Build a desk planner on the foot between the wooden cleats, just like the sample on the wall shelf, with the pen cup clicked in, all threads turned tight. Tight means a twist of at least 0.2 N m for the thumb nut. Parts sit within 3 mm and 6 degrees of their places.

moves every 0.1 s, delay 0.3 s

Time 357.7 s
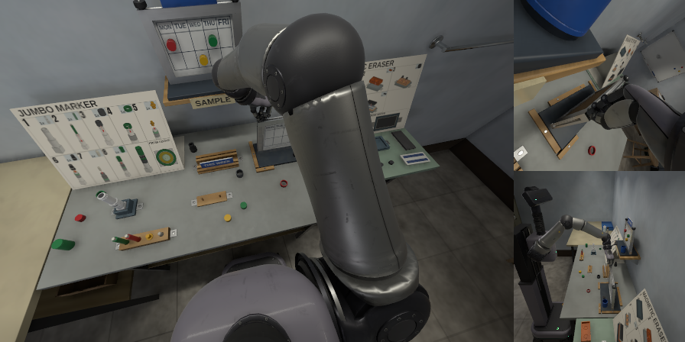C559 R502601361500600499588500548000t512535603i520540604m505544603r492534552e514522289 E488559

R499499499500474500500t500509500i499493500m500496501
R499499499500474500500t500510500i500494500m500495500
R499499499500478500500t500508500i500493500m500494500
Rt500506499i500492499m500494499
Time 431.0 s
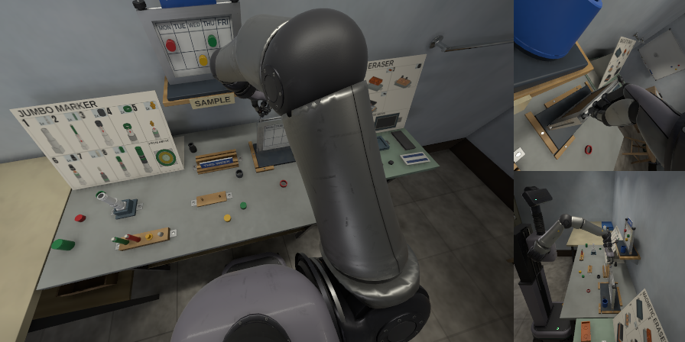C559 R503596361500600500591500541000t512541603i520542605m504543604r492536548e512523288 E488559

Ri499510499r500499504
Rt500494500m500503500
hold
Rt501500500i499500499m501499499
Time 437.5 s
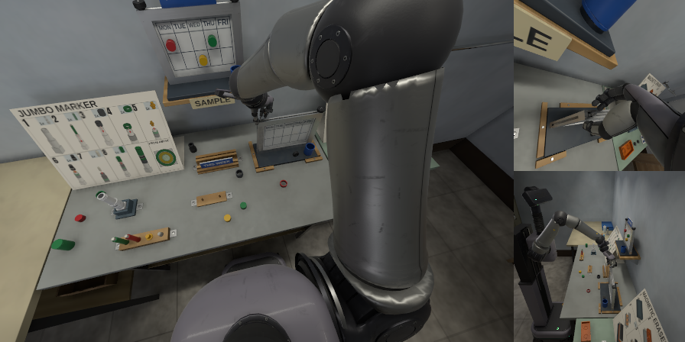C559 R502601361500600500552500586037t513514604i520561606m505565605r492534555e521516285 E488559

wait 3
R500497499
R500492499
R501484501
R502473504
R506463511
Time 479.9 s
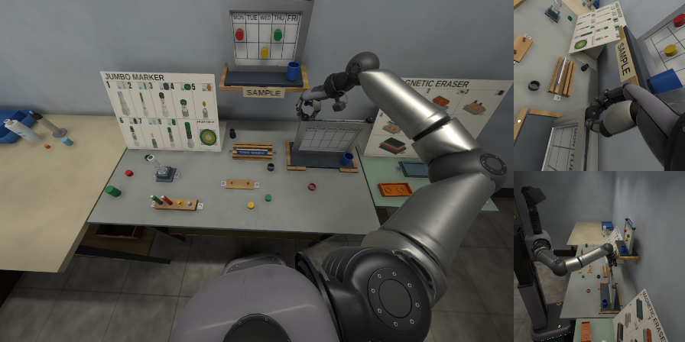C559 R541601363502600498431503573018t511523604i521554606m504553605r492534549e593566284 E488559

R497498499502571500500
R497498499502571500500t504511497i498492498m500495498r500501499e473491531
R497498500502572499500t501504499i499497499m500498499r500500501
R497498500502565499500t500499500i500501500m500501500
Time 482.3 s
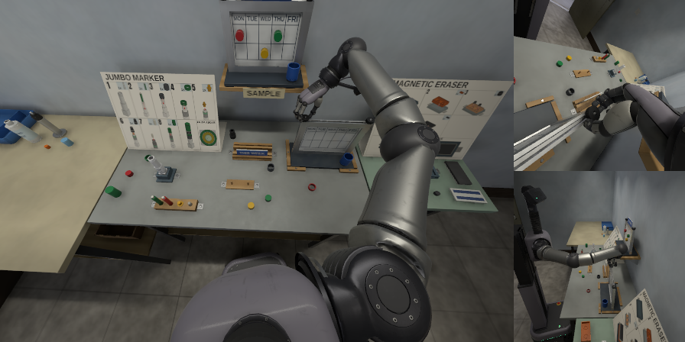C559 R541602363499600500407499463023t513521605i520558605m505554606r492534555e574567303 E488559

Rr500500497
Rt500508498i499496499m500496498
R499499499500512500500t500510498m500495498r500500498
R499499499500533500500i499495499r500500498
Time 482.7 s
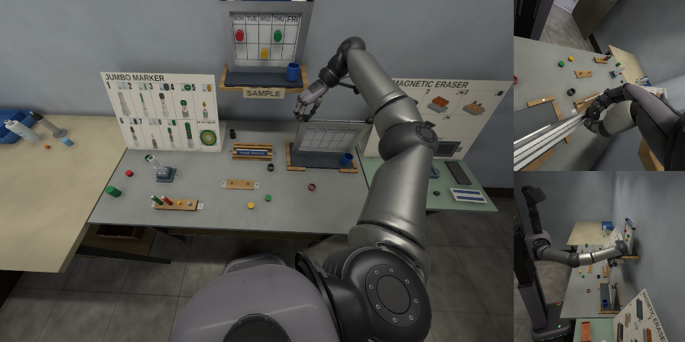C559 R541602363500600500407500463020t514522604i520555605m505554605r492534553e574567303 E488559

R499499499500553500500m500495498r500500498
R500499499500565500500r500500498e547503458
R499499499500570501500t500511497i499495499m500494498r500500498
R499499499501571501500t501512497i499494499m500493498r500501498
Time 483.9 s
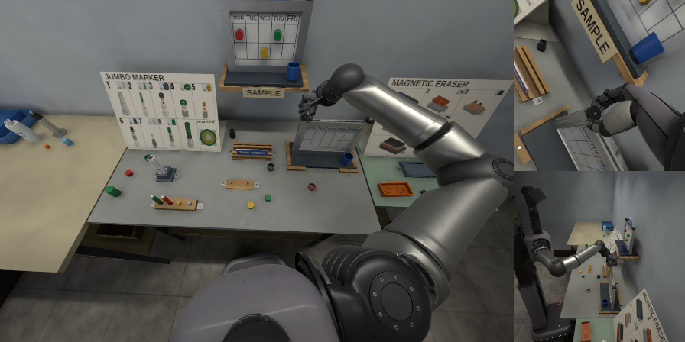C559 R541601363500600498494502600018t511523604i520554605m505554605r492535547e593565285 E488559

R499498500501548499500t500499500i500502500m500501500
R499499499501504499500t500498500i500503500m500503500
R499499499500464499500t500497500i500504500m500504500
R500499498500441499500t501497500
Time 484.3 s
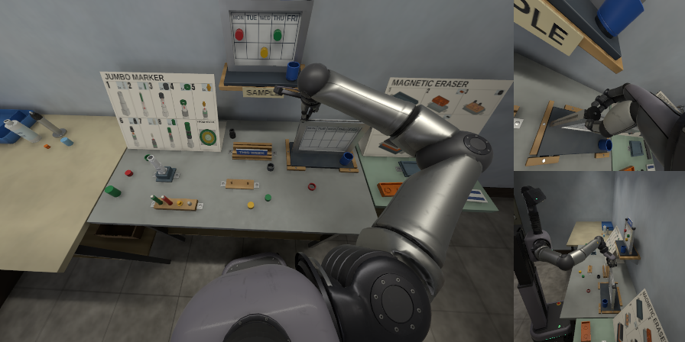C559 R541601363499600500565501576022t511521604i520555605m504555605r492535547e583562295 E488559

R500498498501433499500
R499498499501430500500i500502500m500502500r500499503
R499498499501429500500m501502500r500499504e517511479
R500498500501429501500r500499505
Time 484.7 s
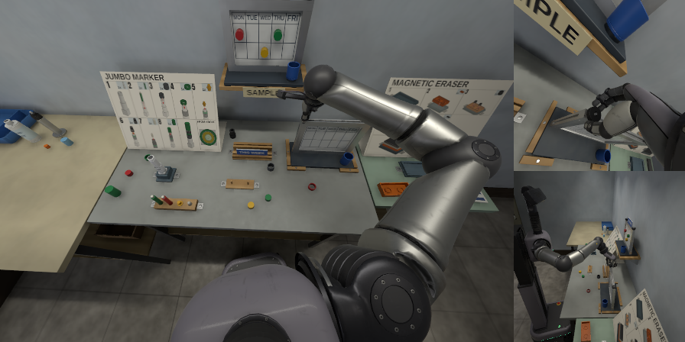C559 R541601363500600499530501595028t511519604i520559605m504559605r492535547e588563291 E488559

R500498501502429501500r500499505
R500498502502429501500
R499498501501429502500
R498498501501429502500r500500501e470502536
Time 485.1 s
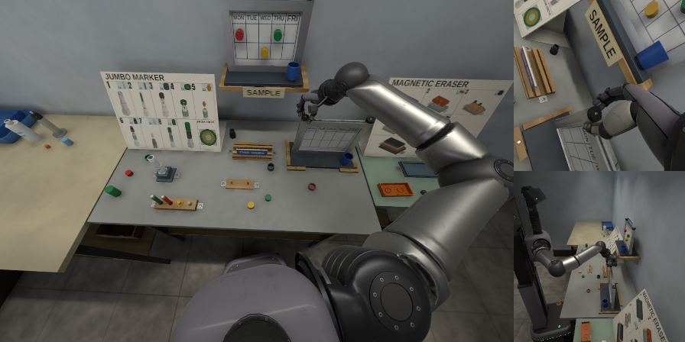C559 R541601363501600498451503587030t512518604i520561605m505561605r492534552e594566283 E488559

R498498500501428502500t501504501i500496501m500495500r500500501
R498499499501428501500
R497499499501440501500t501505500i500495500m500495500
R497499498500462501500t500506500i500493500m500494500
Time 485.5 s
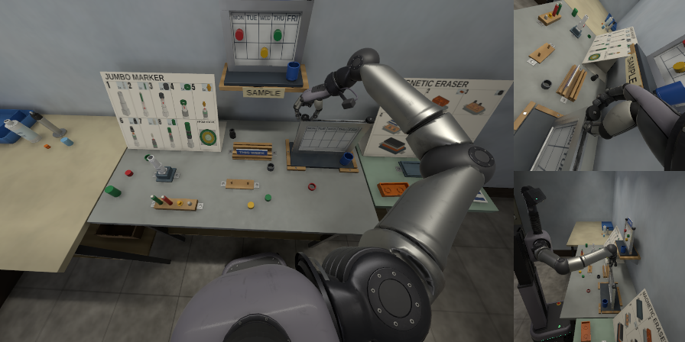C559 R541601363501600499401501515029t512519604i520560605m505560605r492534555e586567293 E488559

Ri500495500
Rt500501500i500499500m500494500
Rt500506499i499496499m500498499
R500499499t501513497i499493498m500496498r500500498
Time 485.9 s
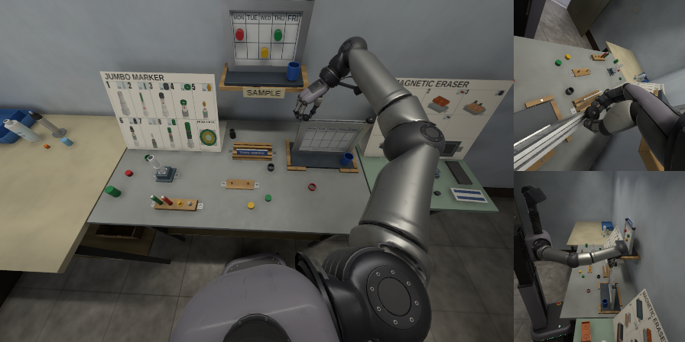C559 R541601363499600500407499463021t513521605i521555606m505554606r492534555e574566303 E488559

Rt501515496i499492498m500495497
R500499499500504500500r500500497
R499499499500523499500m500494497e521504486
R500499499500544499500r500500498
R500499499501561500500t501514496i498492498r500500498
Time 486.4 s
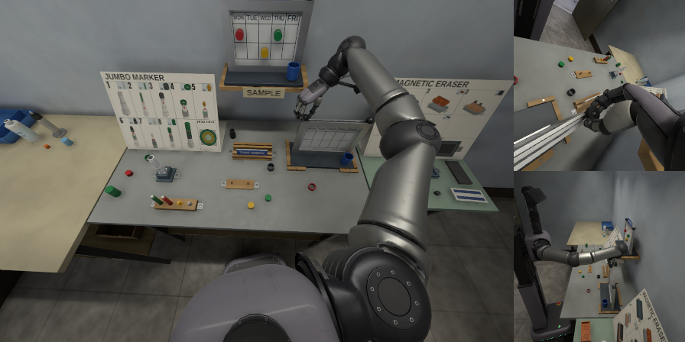C559 R541601363500600500407500462019t513523605i521554606m505553606r492534554e574566303 E488559

R500499499501568501500t501515495i498491497m499493497r500500498
R499499498501570501500t502516495i498490497m499492497r500500498e539503458
R499498499501570502500t502517495m499491497r500500498
R498498499501571501500r500501498
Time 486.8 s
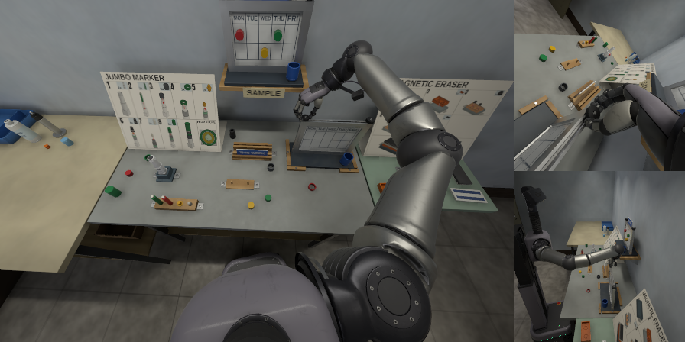C559 R541602363502600500401502511019t513523605i521555606m506554605r492534551e587567292 E488559

R498498499501571501500
R498498499502571501500i498490497r500501499
R498498499502571501500
R498498499502571500500e483492521
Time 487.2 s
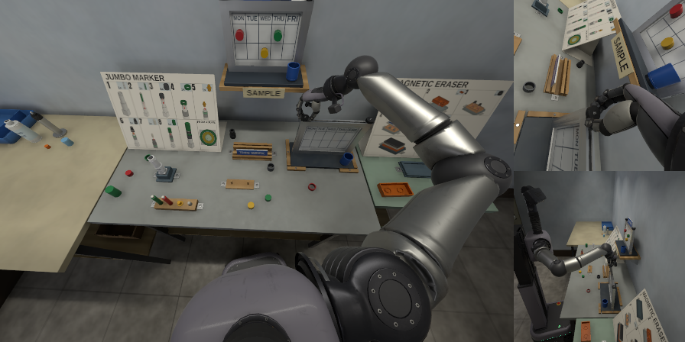C559 R541602363502600498439502579018t512523605i521554606m505554605r492534549e594566283 E488559

R498498500502571500500t503513497i498492498m500493498r500501499
R498498500501572499500t501504499i499497499m500498499r500500499
R498498500501564499500t500499500i500501500m500501500r500499500e464493535
R498498499501527498500t500498500i500502500m500502500r500499501
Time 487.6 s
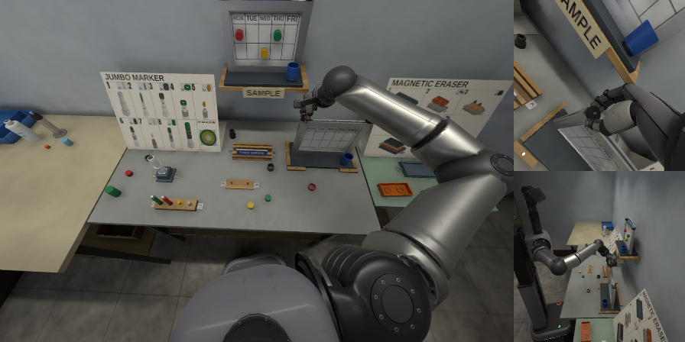C559 R541601363499600498515502599018t511523605i521554606m505554606r492535548e590564288 E488559

R498499499501483499500t501497500i500504500m500503500r500500501
R500499498500450499500t501497500i500505500m500504500
R501499498500435500500t501496500i500506500m500506500r500500503
R500499498500431500500t501498500i500503500m501504500r500499505
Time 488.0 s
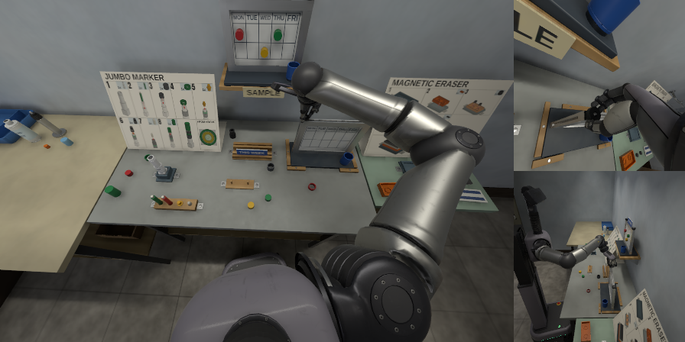C559 R541601363499600500565500576023t511521605i520556606m504556606r492534548e585562294 E488559

R499499499501429500500m501502499e521510474
R499498500502429500500r500500504
R500498501502429501500
R500498501502429501500r500500502
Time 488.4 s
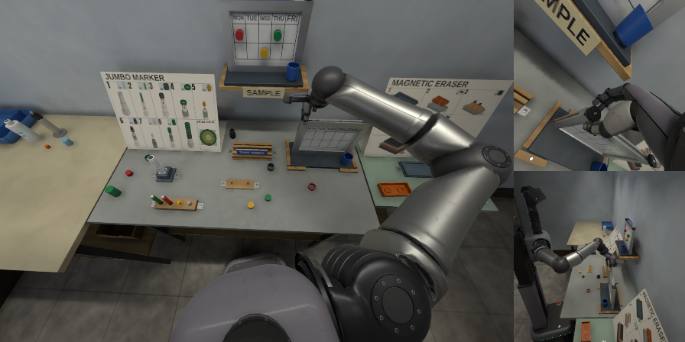C559 R540602363500600498500502600032t512517605i520561606m505562606r492534552e593565285 E488559

R500498502501429501500e485504520
R499498501501429501500
R498498501501429502500t501505499i500493499m500496500
R497499500501428502500t501506499e455502544
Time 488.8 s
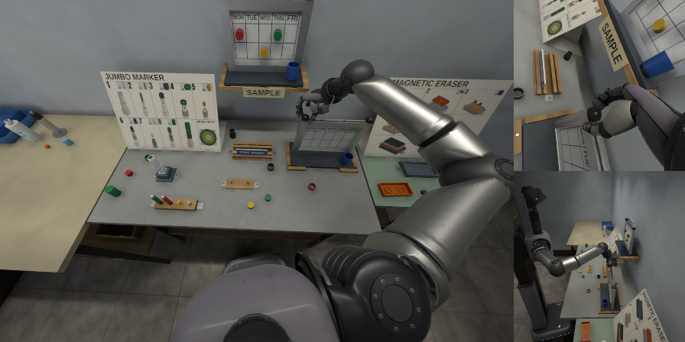C559 R541602363501600498427502569032t512517605i520561606m505562605r492534555e593566286 E488559

R497498499501432502500t500505500i500493500m500495501
R497499498500451501500t500503500i499499500m500495500
R498499498500473501500t500498500m500495500
Rm500494500
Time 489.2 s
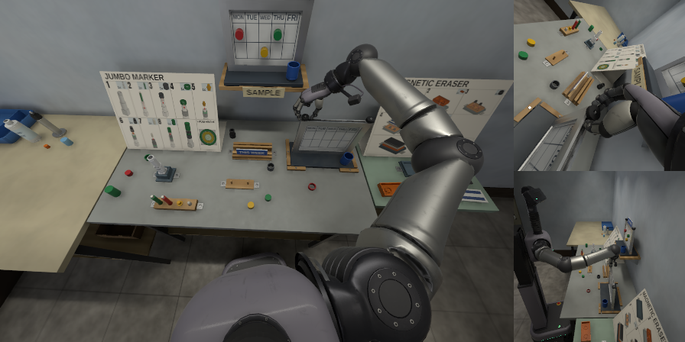C559 R541601363501600500400501505025t513521604i521557605m505559605r492534555e584566295 E488559

R500499498m500497500
Rt500507499i500497499m500499499
Rt500510498i500495499m500498498r500500498
R500499500500512499500
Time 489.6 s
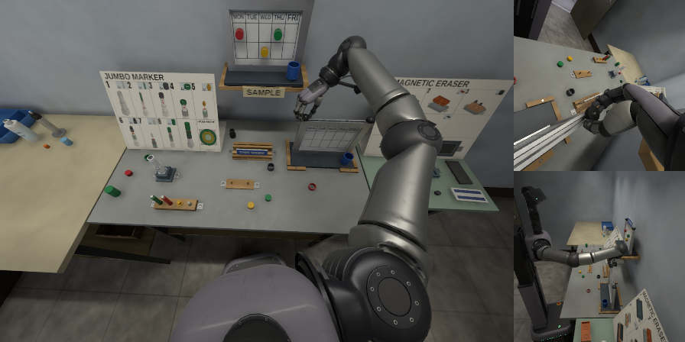C559 R540601363499600500407499462023t513519604i520556605m505553606r492534555e574566303 E488559

R500499499500534499500m500496498r500500497
R500499499500554499500t501509498i499495499e545504464
R500499498501565500500t501510498m499495498r500500498
R500499499501570501500t502512497i499494498m499494497r500500498
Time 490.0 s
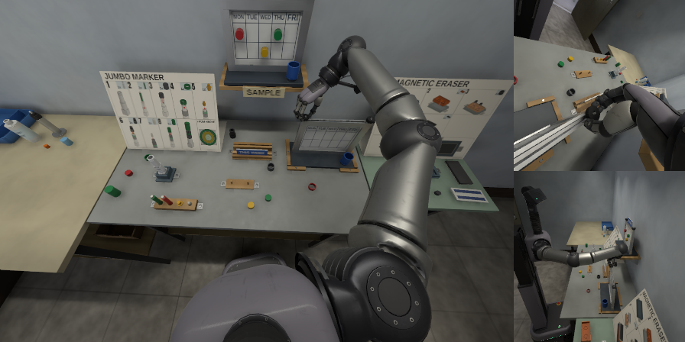C559 R541601363500600500405500469020t513522604i520555605m506554605r492534554e577566301 E488559

R499499499501571501500t502513497i499493498m499493498r500500498
R499499498501570502500t503514496i499492497m500492497r500500498
R498498498501569502500r500500498e515500480
R498499499502569502500r500501498
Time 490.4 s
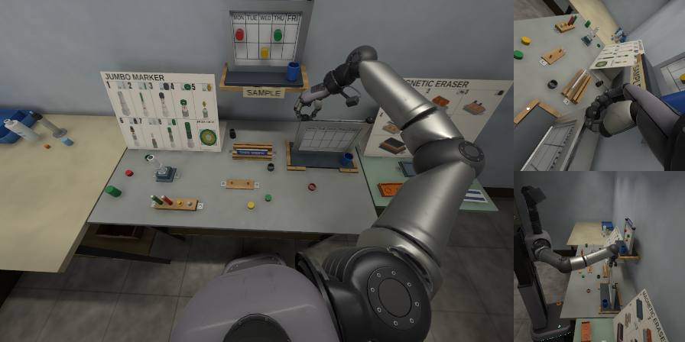C559 R541602363502600499408502540019t512523604i520555605m505554605r492534551e591566288 E488559

R497498499502569501500
R497498499502570500500
R497498499501571500500i498492498r500501499
R497498500501572500500t502508498i499495499m500496498
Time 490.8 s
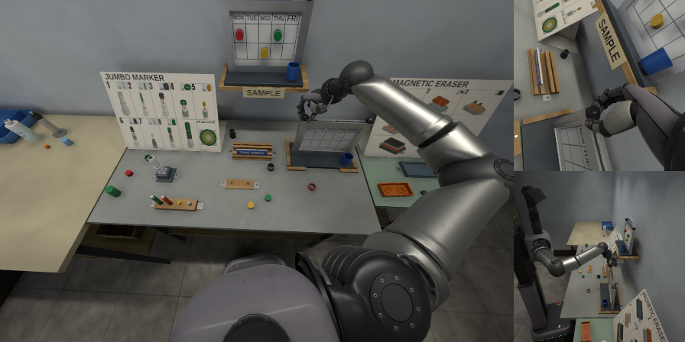C559 R541602363501600498464502593019t512523604i520555605m505554605r492534548e594566283 E488559

R498498500501572499500t500501500i500499500m500499500r500499500e463490537
R498498500502551498500t500499500i500501500m500501500r500499501
R498498500502509498500t501498500i500503500m500502500
R498498499501468499500t502497500i500504500m500503500
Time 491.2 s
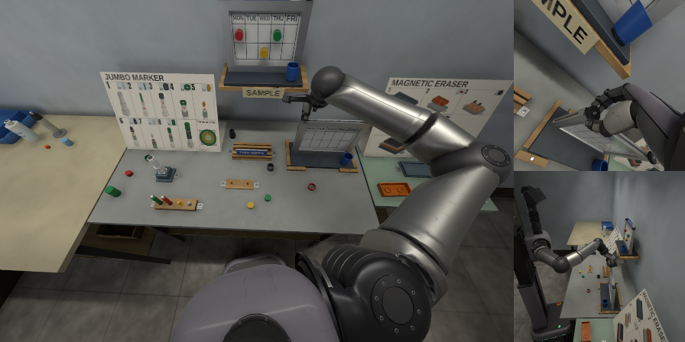C559 R541602363499600498542502591020t511522604i520555605m505554605r492536547e586562293 E488559

R500499498500443500500
R500499498500433500500m500502500
R499499499501430500500i500501500m500503500r500500503
R499498500501429500500t500499500i500502500r500499505e518512478
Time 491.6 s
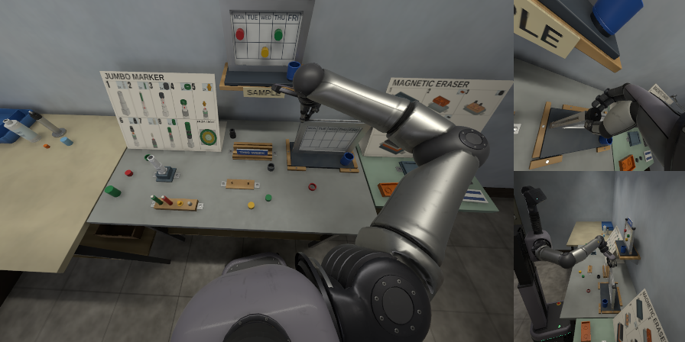C559 R541601363500600499549501587026t512519604i520558605m505557605r492535548e588562291 E488559

R500498500502430501500m500502500
R500498501502431501500r500500504
R500498501502431501500
R499498501501431501500
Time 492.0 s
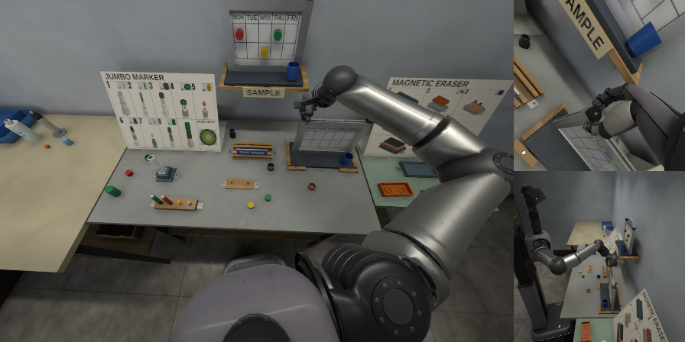C559 R540602363501600498472502596029t512518604i520560605m505560605r492534552e594565283 E488559

R498498501501429501500r500500501e473504532
R498498500501428502500t501505500i500496500m500495500
R497498500500428502500
R497499499500437502500i500496500m500495500
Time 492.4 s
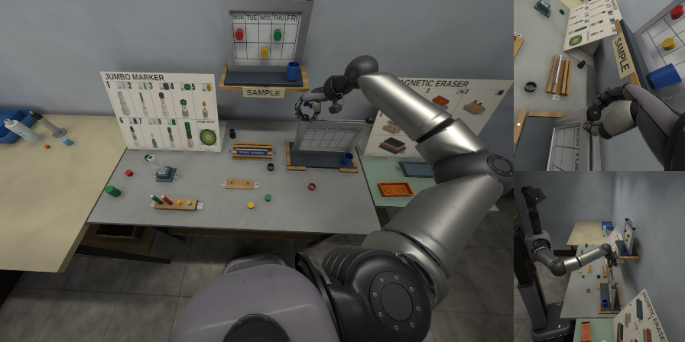C559 R541602363502600499412502548030t512518604i520561605m505561605r492534555e590566289 E488559

R497498498500458501500t500503500i500496500m500495500
Rt500499500i500496500m500495500
Rt499499500i500496500m500495500
Rt499502499i499500500m500499499
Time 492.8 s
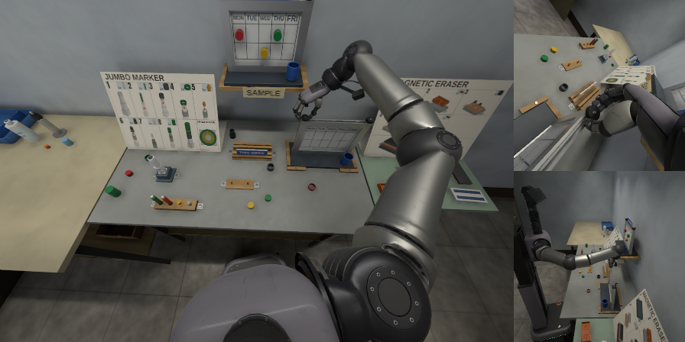C559 R541602363500600500404500473022t513522604i520557605m505556605r492534555e576566302 E488559

Rt500510498i499498499m500497498r500500499
R500499499500501500500t500514497i499497499m500496498r500500497
R500499499501518500500t500512497i499496499m500495498
R500499499501540499500i499495499m500494498
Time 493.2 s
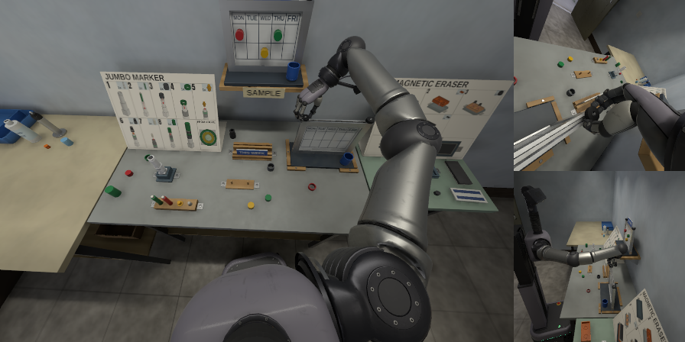C559 R540601363500600500407500463021t513520604i520555605m505553606r492534555e574566303 E488559

R500499499500558499500r500500498e546503462
R500499499500567500500t500511497r500500498
R499499499500570501500t501513497i499493498m500492497r500500498
R499499499501571501500t501514497r500500498
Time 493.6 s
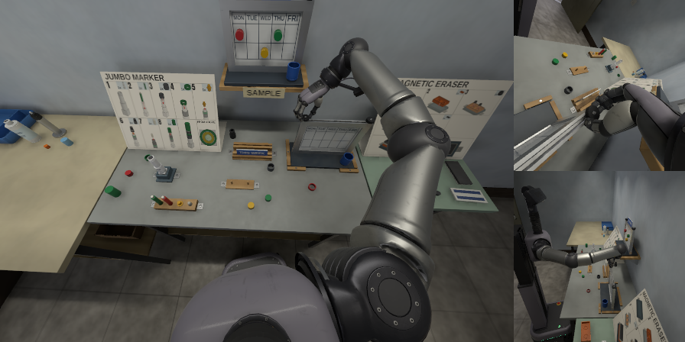C559 R541601363501600500401501488019t513523604i520555605m505553605r492534552e583566296 E488559

R499499498501570502500t501515496r500500498e522500472
R498499499502569502500i499493498r500500498
R498499499502568501500m499491496r500501498
R498499499502569500500
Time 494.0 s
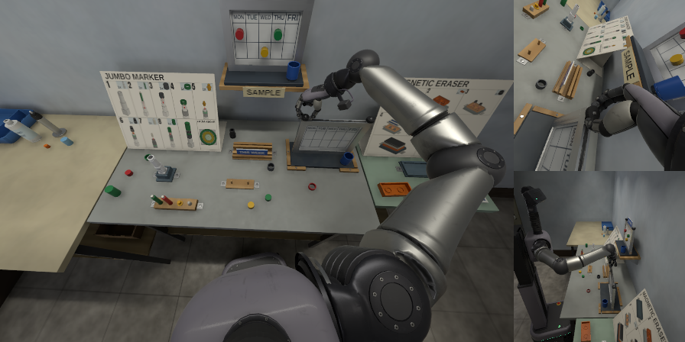C559 R541601363502600499422502562019t513523604i520555605m506554605r492534550e593565285 E488559

R498499500501570500500
R498499500501572500500t503513497m500492497r500501499e476490528
R499499500501572499500t502506499i500497500m500496499
R498499500501571499500t500499500i500501500m500501500r500499500e462492537
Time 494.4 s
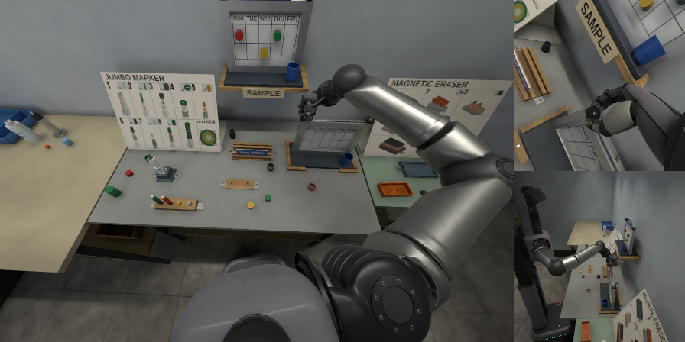C559 R541602363500600498488502599018t511523604i520555605m505554605r492535548e593564285 E488559

R498498500502540498500t500499500i500502500m500502500r500499501
R498499499501496498500t500498500i500503500m500503500
R500499499501458499500t501497500i500504500m500503500
R501499498500438500500t501496500i500504500m500505500r500500503
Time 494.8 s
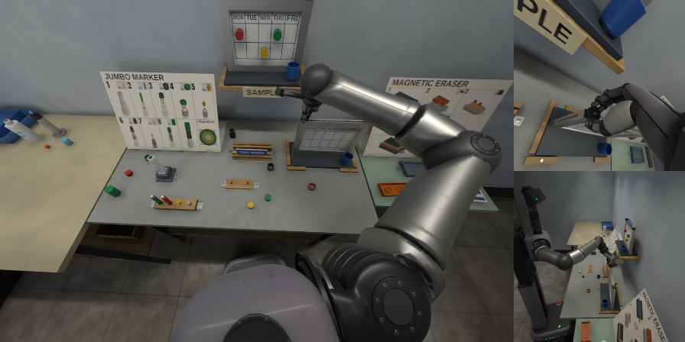C559 R541601363499600499563502578021t511522605i520555605m505555606r492535547e583560295 E488559

R500499498501431500500t501497500i500503500r500499505
R499499499501429500500
R499499500501430500500i500501500m501501500r500500504e515512482
R500498500502431500500r500500503
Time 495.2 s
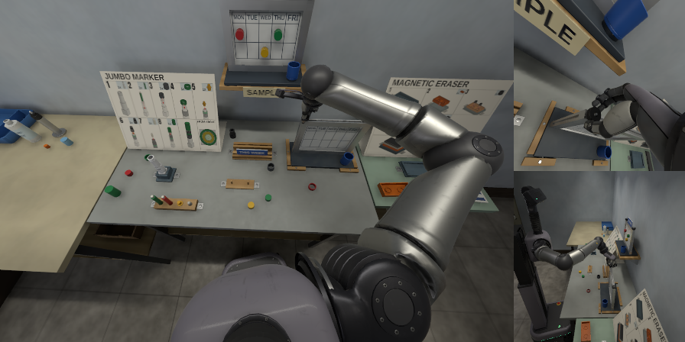C559 R541601363499600499526502597029t512518604i520559605m505560606r492534549e591562287 E488559

R500498501502431501500
R500498501501431501500
R499499501501430501500
R498498501501429502500t501501500i500499500m500498500
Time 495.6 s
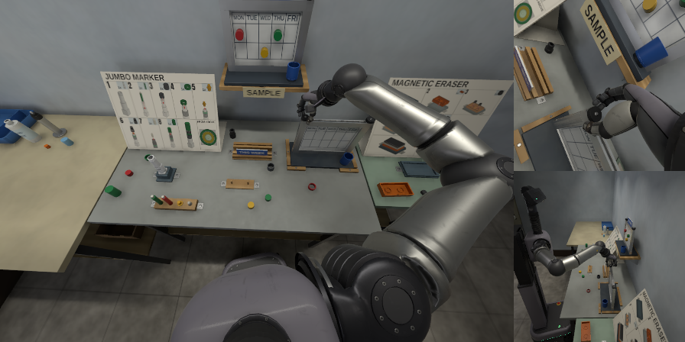C559 R541602363501600498448502586031t512517604i520561605m505562606r492534555e594566283 E488559

R498499500501428502500t501505500i500495500m500494500e460503541
R497498500501428502500
R497499498500442501500t500505500i500495500m500494499
R497499498500465501500t500504500i499500500m500494499
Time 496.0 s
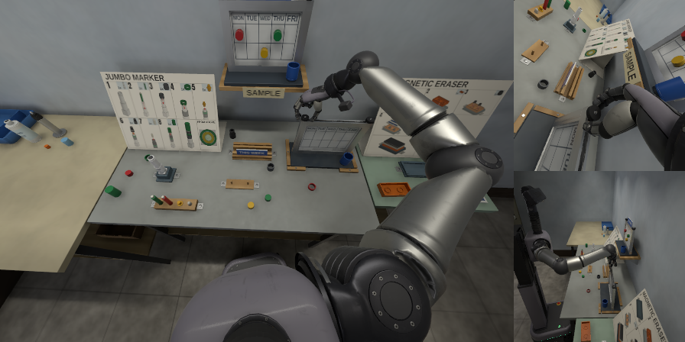C559 R541602363502600499403502523030t512518605i520560605m506561606r492534555e586566293 E488559

Rt500501500i500499500m500499500
R500499498500495500500t500508498i499497499m500498499r500500499
Rt500514496i499493498m499495498r500500497
Rt501516495i499492498m499493497
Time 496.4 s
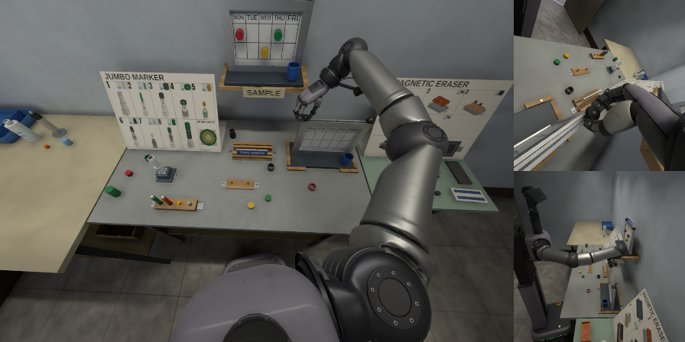C559 R541602363500600500406500466022t513521605i520556605m506554605r492534555e575566302 E488559

hold
R499499499501505500500t501518494i499490497m500491496r500500498
R499499499501525499500t501520493i499490497m500490496r500500498
R499499499500546499500t501517495i499491498m500492497r500500498
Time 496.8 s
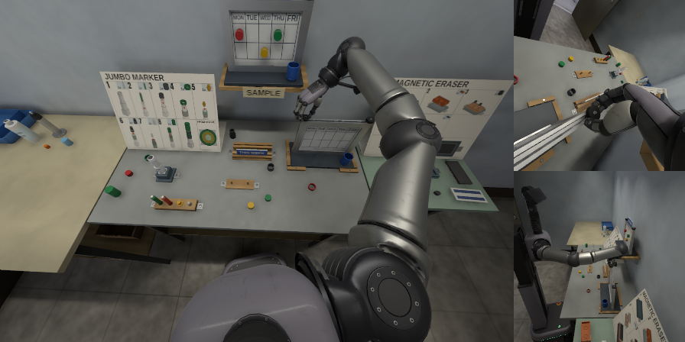C559 R541602363500600499407500462019t513523604i520555605m505554605r492534552e574566303 E488559

R500498499500562500500t501514496i499493498m500494498r500500498e548502458
R499499499500568501500r500500498
R499499499501570501500t501517495i498492498m500492497r500501498
R499499498501571501500t502519494i498491498
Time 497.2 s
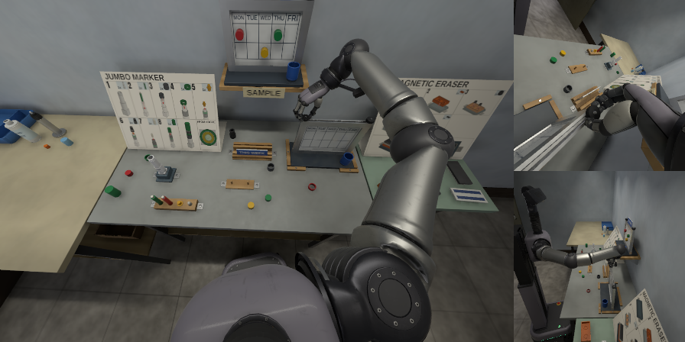C559 R541602363501600500400501493018t513523604i520555605m505553605r492534550e584565295 E488559

R498499498501570502500t502521493i498490497m500490496e519500475
R498499499501569502500r500501499
R498499499501568501500
R498498499501570500500t504520493
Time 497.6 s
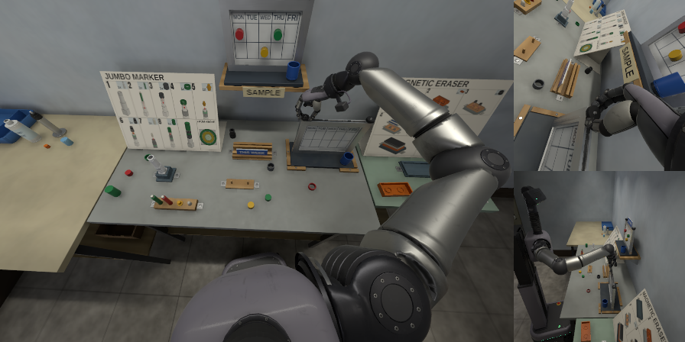C559 R541602363502600499426502567018t512524604i520555605m505554605r492535548e594565284 E488559

R498498500502571500500e482491522
R498498500502572499500t503515495i499492498m499492497r500501500
R498499500501572499500t501505499i500497499m500497499r500501500
R498498500501564499500t500499500i500501500m500501500r500499500e464492535
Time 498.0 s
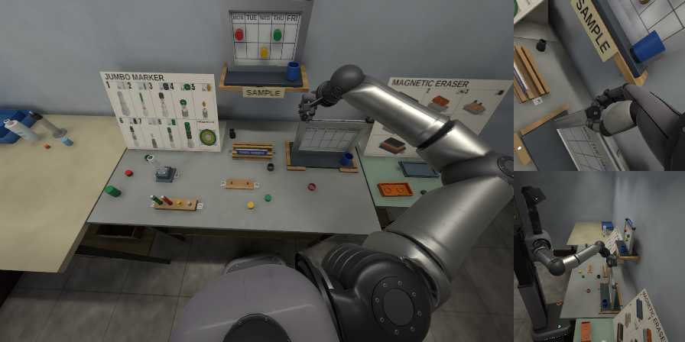C559 R541602363500600498495502600018t511524604i520555605m506554605r492536547e592563286 E488559

R498498500501526499500t500498500i500503500m500502500r500499500
R499499499501483499500t501498500i500504500m500503500
R500499498500451499500t501497500i500505500m500504500
R501499498500436499500t502496500m500505500r500499504
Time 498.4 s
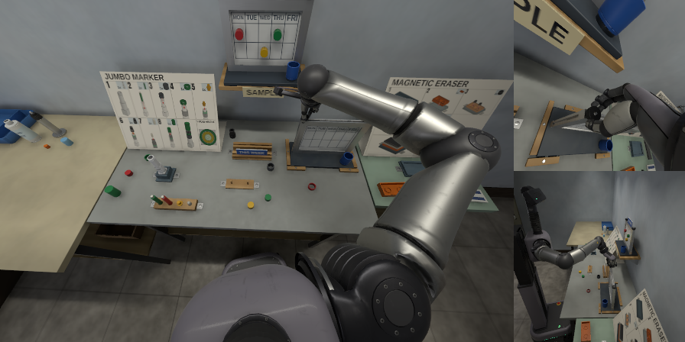C559 R541602363499600500565501576022t510521604i520555605m506556606r492536547e583560295 E488559

R500498499500431499500t502497500m500503500
R499498499501429500500r500499505e521511474
R499498500501430500500t501500500r500500505
R500498500501431501500r500500504
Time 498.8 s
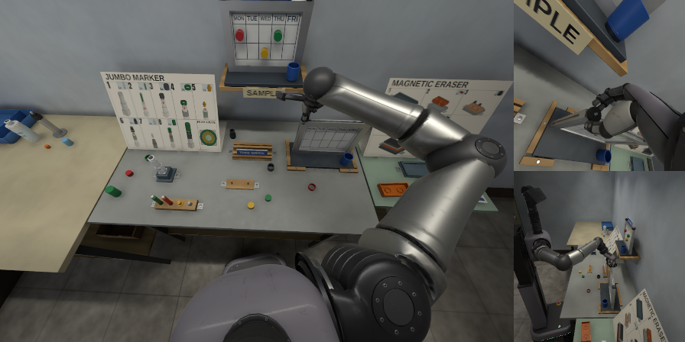C559 R540602363500600499520501598030t511518604i520561605m505561606r492534549e592563287 E488559

R500498501502431501500
R500498501501431502500e486504520
R499498501501430501500
R498498501501429501500t500503500i500497500m500496500
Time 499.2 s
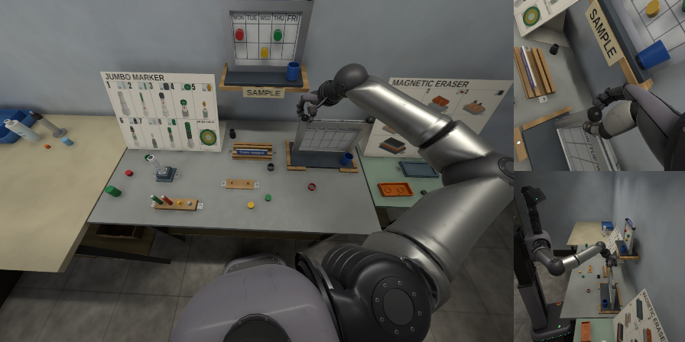C559 R541602363501600498444502583031t513517604i520561605m505561606r492534555e594565284 E488559

R498498500501428502500t500505500i500495500m500494500e456503545
R497498499501430502500
R497499498500448502500t500504500i500495500m500494500
R498499498t500504500i499500500m500494500
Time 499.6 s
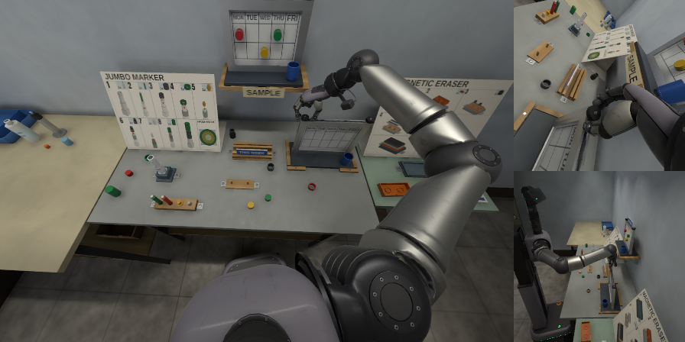C559 R541602363502600499402502517028t513519604i520559605m505559606r492534555e584565295 E488559

Rt499500500i499500500m500499500
Rt500509498i499497499m500497498r500500499
Rt501515495i499492498m500494496r500500497
Rt500510498i500495499m500496498
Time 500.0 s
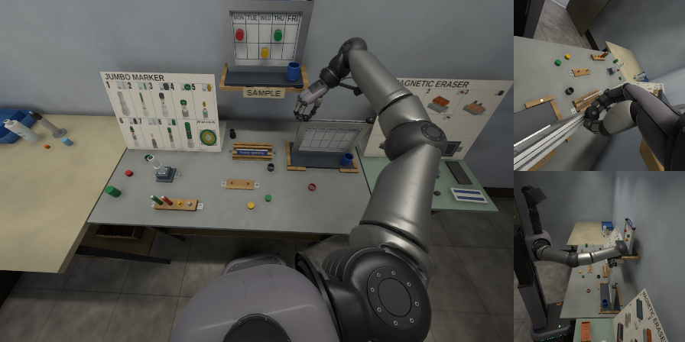C559 R541602363499600500406499465021t513521605i520556605m505554606r492534555e575566302 E488559

R499499499500510499500t500512497i500495499m500495498
R499499499501531499500t500514496i499494498m500494497r500500498
R500499499501551500500r500500498
R500499498501564500500t501515496i499493498m499493498r500500498
